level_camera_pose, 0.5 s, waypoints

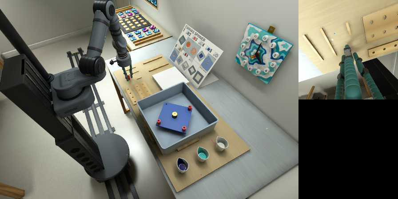R -240 876 949, 0 100 0, 76 0 -65, 35. Base. Camera 1737, -7 77 63, 100 9 0
R440719487500600500576500435035 B500500500

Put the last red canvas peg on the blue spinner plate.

R440719487500600500576500435014
